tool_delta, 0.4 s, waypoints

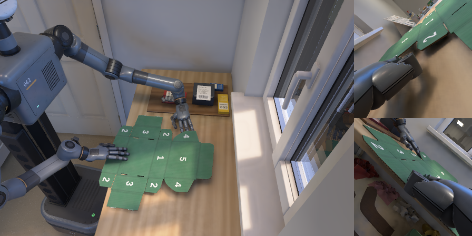R -331 1116 728, 32 95 5, 94 -32 15, 43, tips 59 90 68, 34 146 93, 6 154 100, -22 144 97. L 38 1105 924, 19 94 -28, -14 31 94, 40, tips 59 -90 67, 33 -142 97, 6 -150 106, -22 -144 97. Base. Camera 1896, 0 74 67, 100 0 0

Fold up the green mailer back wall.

R499496506502500500497t503500501i500500500m500494506r500499501 L500499500500500500502t501500499i500498496m500495494r500500500 B500500500
